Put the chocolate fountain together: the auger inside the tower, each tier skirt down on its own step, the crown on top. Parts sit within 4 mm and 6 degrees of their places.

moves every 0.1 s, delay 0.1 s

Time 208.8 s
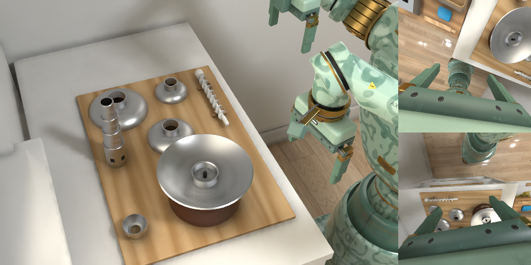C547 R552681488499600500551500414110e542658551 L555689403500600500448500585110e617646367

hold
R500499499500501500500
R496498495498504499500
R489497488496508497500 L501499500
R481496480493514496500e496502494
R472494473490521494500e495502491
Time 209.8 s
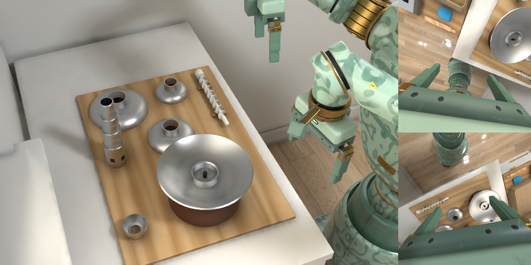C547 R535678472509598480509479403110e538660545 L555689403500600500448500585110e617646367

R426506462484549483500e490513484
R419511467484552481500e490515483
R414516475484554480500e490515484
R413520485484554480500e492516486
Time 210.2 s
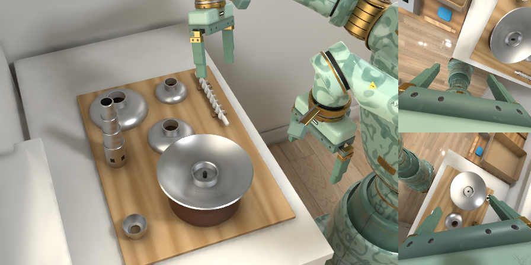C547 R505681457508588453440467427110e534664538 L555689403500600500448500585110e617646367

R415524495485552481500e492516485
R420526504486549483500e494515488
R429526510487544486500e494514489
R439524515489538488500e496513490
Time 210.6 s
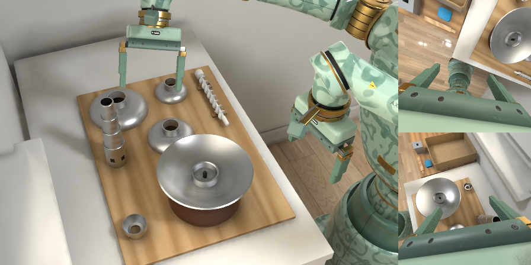C547 R471691453489576436402482494110e531670531 L555689403500600500448500585110e617646367

R451519517490531491500e497511493
R464515515492524494500e498509496
R477510511495516497500
R489505506498508499500
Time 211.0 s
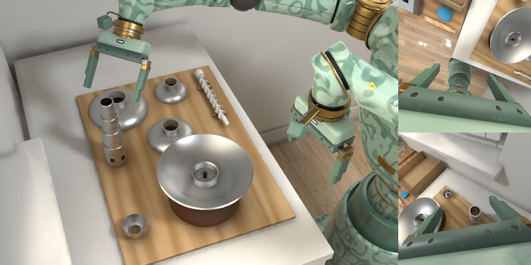C547 R450699460470570435408498540110e530675527 L555689403500600500448500585110e617646367

hold
hold
hold
R501499500500500500500
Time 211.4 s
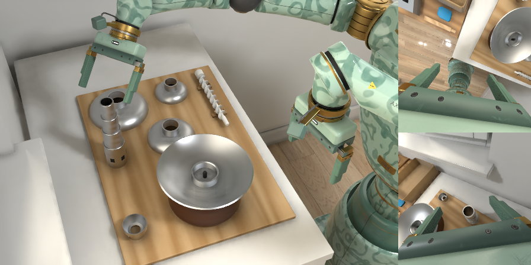C547 R447701461466569436411500546110e529676527 L555689403500600500448500585110e617646367

R500501501500500500460
R500511502500500500460
R499520503500500500471
R498524502
R498522500
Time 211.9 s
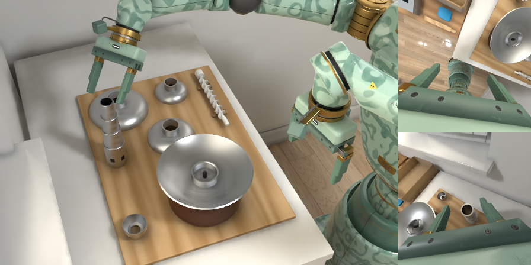C547 R447705462467569436411500546067e529678528 L555689403500600500448500585110e617646367

R499517498
R500511498 L501500500
R500505499
hold
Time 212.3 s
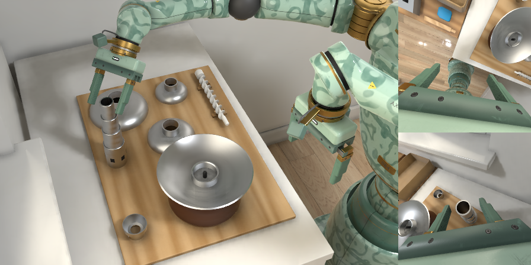C547 R446713461467569436411500546067e529682527 L555689403500600500448500585110e617646367

hold
R501500500500500500460
R501499500500500500460
R501499500500500500470
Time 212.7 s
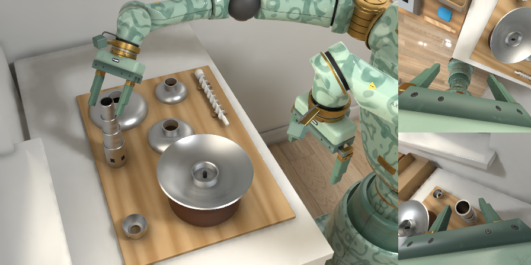C547 R446713461467569436411500546049e529682527 L555690403500600500448500585110e617646367

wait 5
R501498500
hold
hold
R503486500
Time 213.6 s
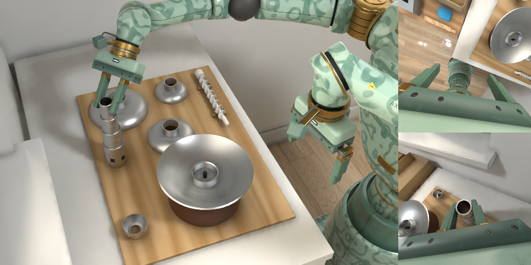C547 R446713461467569436411500546033e529682527 L555690403500600500448500585110e617646367

R505474499
R512463495500498500500
R519459491500496500500
R526457487500492500500
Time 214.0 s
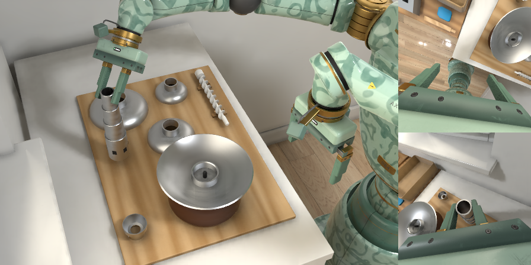C547 R449703460468569435410500545033e529678528 L555690403500600500448500585110e617646367

R531459485500488501500
R535461483499486501500
R538464483499487500500
R542471481499487500500
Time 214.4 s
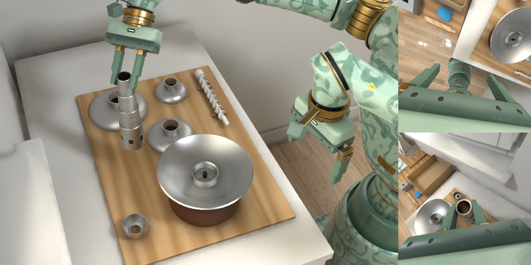C547 R461686453479569431405500530033e531670529 L555690403500600500448500585110e617646367

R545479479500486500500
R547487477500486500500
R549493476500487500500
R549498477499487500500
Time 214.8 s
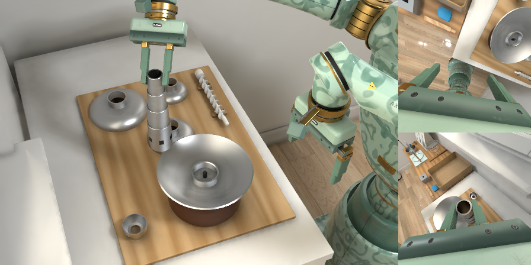C547 R480679444492569428401500511033e532667531 L555690403500600500448500585110e617646367

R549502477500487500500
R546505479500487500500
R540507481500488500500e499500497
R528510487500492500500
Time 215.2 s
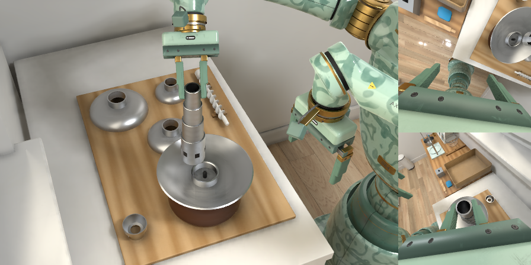C547 R499680434505569428400500493033e532668532 L555690403500600500448500585110e617646367

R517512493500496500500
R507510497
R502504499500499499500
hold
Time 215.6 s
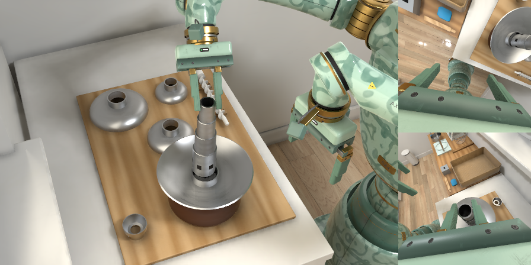C547 R505684431508569428401499488032e531669532 L555690403500600500448500585110e617646367

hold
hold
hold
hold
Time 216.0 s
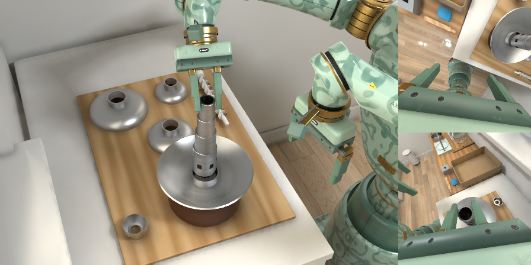C547 R505684431509569428401500487032e531669532 L555690403500600500448500585110e617646367

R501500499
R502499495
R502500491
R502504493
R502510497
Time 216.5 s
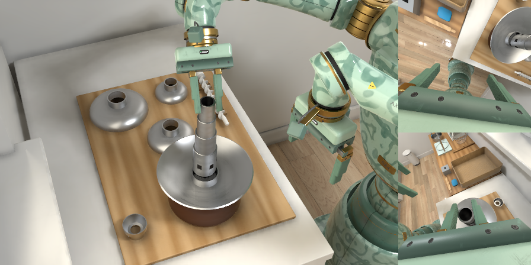C547 R506684429509569428401500487032e531669530 L555690403500600500448500585110e617646367

R501515500
R500520501
R499522500
hold
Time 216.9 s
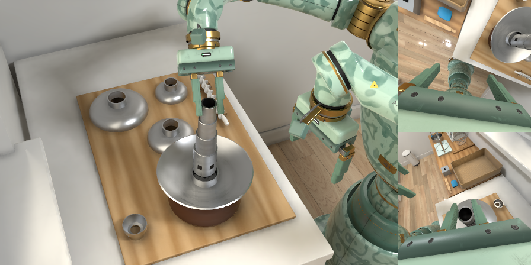C547 R506686429508568428401498487032e531671530 L556689403500600500448500585110e617646367

hold
hold
R501502499
R501495499
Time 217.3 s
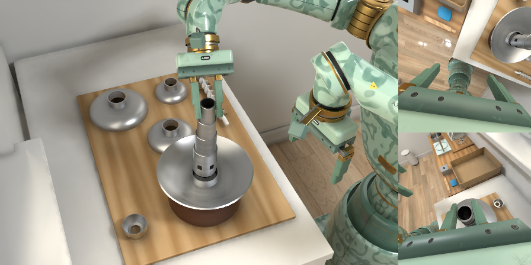C547 R506687429508568427401498487032e531671531 L556689403500600500448500585110e617646367

R502493500
hold
hold
hold
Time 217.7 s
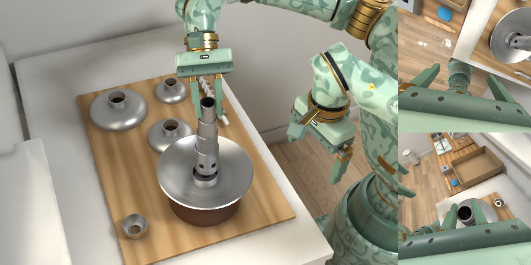C547 R506686429510569429401500487032e531670530 L555689403500600500448500585110e617646367

L500500500
hold
hold
R499499498498500500500
